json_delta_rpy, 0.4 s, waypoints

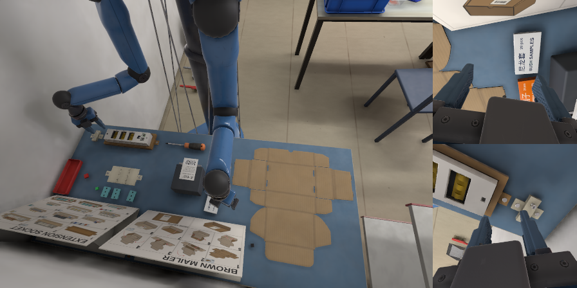R 378 -358 75, 0 1 -100, 83 -55 0, 47. L 388 360 107, 0 0 -100, 0 -100 0, 94. Base. Camera 504 496 921, -34 -30 -89, -50 86 -10

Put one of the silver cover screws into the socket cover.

{"right": {"position": {"x": 11.7, "y": -43.6, "z": -13.7}, "rotation": {"roll": -0.4, "pitch": 0.2, "yaw": -23.4}, "grip": 0.39}}
